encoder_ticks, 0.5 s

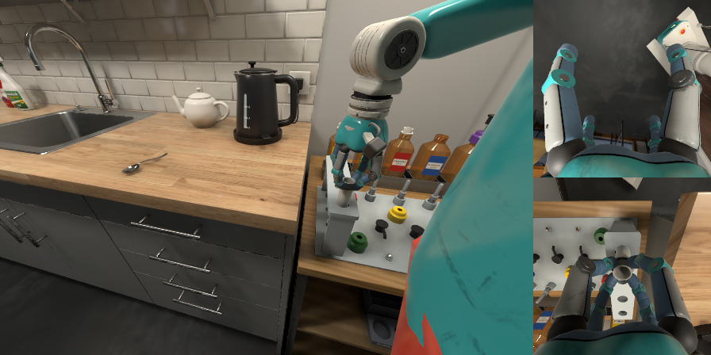R joints -6 91 -19 139 72 -73 66, 231 -407 201, -1 0 -100, 96 -28 -1, 21, tips 0 -17 123, 18 0 124, 0 18 123, -16 0 124. L joints 66 59 -59 89 -95 92 -48, 507 315 290, 0 0 -100, 0 -100 0, 126, tips 0 73 123, 73 0 123, 0 -73 123, -73 0 123. Torso joints 556. Base. Head -47 33. Camera 137 -65 411, 57 -61 -54, -73 -68 0
1977,3085,1832,3628,2864,1212,2796,21,0,-17,123,18,0,124,0,18,123,-16,0,124,2800,2720,1376,3061,963,3095,1501,126,0,73,123,73,0,123,0,-73,123,-73,0,123,556,0,0,2048,1513,2423

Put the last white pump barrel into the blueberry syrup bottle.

1967,3129,1870,3644,2911,1225,2800,3,0,3,112,-8,0,108,0,-10,106,8,0,108,2800,2721,1376,3061,963,3095,1501,126,0,73,123,73,0,123,0,-73,123,-73,0,123,556,0,0,2048,1513,2423
